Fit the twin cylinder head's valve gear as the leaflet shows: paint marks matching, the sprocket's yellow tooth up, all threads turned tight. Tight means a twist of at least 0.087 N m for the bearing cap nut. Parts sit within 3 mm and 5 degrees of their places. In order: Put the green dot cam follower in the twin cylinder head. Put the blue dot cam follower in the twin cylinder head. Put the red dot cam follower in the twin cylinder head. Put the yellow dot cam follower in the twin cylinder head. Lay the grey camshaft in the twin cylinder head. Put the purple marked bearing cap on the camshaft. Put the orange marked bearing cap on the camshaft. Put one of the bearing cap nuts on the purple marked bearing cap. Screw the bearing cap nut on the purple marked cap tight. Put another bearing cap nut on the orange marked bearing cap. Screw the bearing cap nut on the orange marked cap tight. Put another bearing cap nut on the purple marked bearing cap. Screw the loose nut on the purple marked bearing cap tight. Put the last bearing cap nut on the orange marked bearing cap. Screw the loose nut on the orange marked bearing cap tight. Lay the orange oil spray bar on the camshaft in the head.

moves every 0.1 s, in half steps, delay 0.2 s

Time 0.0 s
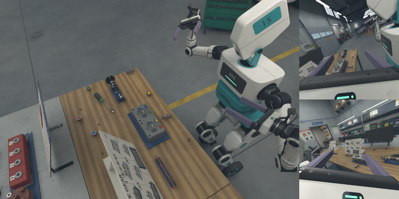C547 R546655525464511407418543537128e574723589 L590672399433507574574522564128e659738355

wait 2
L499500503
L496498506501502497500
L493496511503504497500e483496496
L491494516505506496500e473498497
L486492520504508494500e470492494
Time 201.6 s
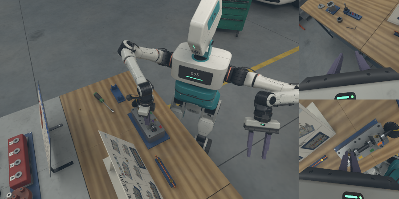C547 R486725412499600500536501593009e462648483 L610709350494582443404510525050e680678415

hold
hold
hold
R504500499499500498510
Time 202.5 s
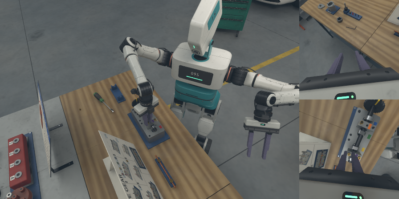C547 R487725412500600500576500565018e465644483 L610709350494582443404510525050e680678415

R500500500500400500500
R500500500500392500500
R500500500500392500500
R500500500500392500500
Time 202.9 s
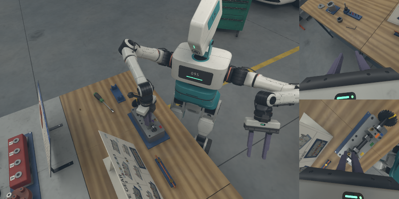C547 R487725412500600500539500592018e462647482 L610709350494582443404509525050e680678415

R498500501500392500500e489516500
R498500501498392501500
R500500500498392501500
R500502500500392500500
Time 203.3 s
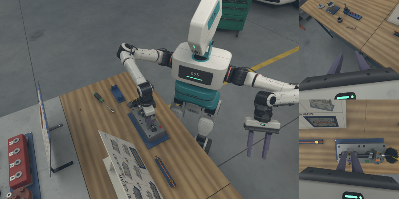C547 R487725412500600500457500590018e459652482 L610709350494582443404509525050e680678415

R500500500500392500500
R500500500500392500500
R500500500500392500500e496512495
R501500497500394500500
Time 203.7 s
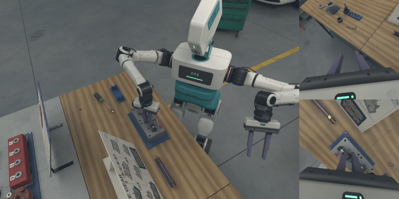C547 R487725412500600499404500529018e456657481 L610709350494582443404509525050e680678415

R500500500500392500500
R500502500500392500500
R500502500500392500500
R501500502500392500500e497510497
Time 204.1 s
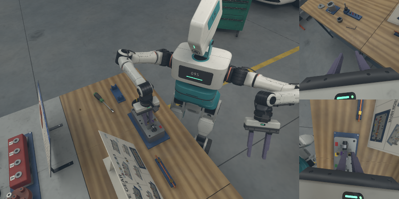C547 R487725412500600500414500448018e455661480 L610709350494582443404509525050e680678415

R500500500500392500500
R500500500500392500500
R500500500500392500500
R500500500500392500500
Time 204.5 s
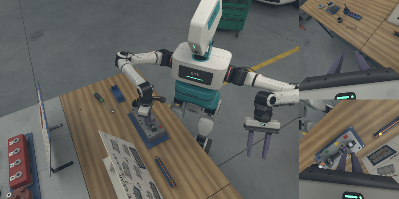C547 R487725412500600500481500402018e454664480 L610709350494582443404509525050e680678415

R500500500501392502500e499508498
R500500500498392501500
R500500500500418500500
R500500500501462502500
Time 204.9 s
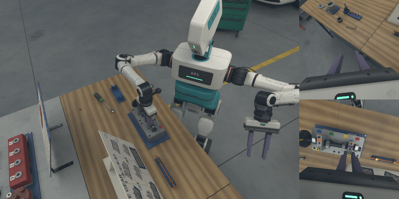C547 R487725412500600500560500420018e453667479 L610709350494582443404510525050e680678415

hold
R500500500500500500500
R500500500500500500482
hold
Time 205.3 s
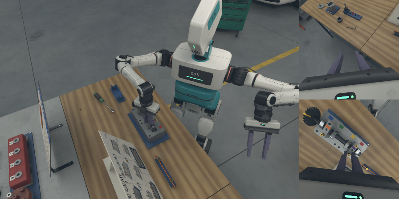C547 R487725412499600500586500448018e453669478 L610709350494582443404509525050e680678415

R500500500
hold
hold
hold
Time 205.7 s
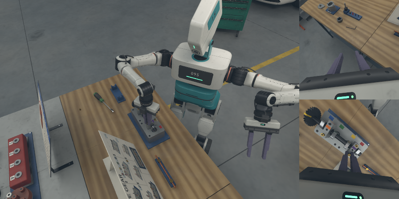C547 R487725412499600500586501448009e453669478 L610709350494582443404510525050e680678415

R502500499499526498500
R502500499499570498500
R502500499500598500500e503484503
R502500499500606500500
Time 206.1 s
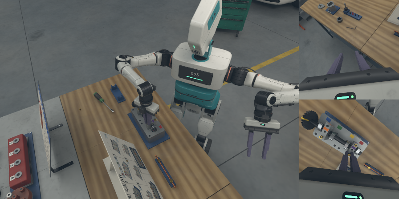C547 R487725412500600499576500435009e453668479 L610709350494582443404510525050e680678415

R500500500500608500500
R500500500500608500500e504484505
R500500500499608498500
R500500500499608498500
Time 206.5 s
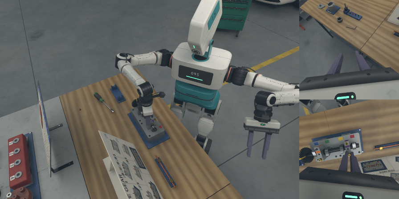C547 R487725412499600500505500400009e454666479 L610709350494582443404510525050e680678415

R500500500500608500500
R501500502500608500500e508480503
R501500502500608500500
R501500502500608500500
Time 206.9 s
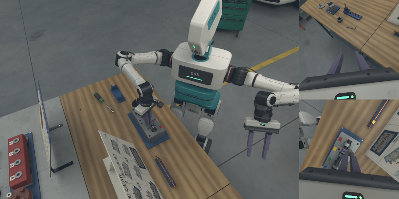C547 R487725412500600500429499430009e454663480 L610709350494582443404510525050e680678415

R501500502500608500500
R501500502500608500500e508480503
R503500503502608499500
R503500503502608499500
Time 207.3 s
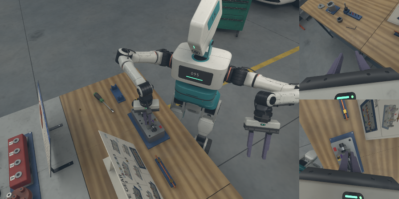C547 R487725412499600499400499506009e456659481 L610709350494582443404510525050e680678415

R503500503500608500500
R503500503500608500500e512478504
R503500503499606498500
R504500500499606498500
